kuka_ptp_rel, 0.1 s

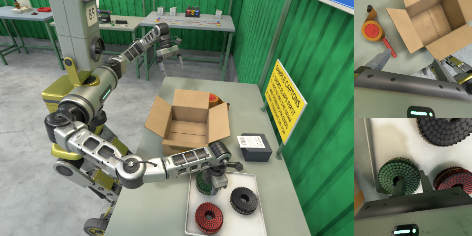R joints 79 25 -77 53 77 -91 2, 590 -215 32, 0 0 -100, 42 -91 0, 34. L joints 87 82 -48 121 110 -97 5, 356 299 273, 34 -28 -90, -65 -76 0, 110. Torso joints 314. Base. Camera 495 -676 753, -9 77 -63, 99 13 2

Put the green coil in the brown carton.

R: PTP_REL {A1 0.39, A2 0.09, A3 0.15, A4 0.22, A5 0.10, A6 -0.50, A7 0.10}
R: GRIP(0.0)
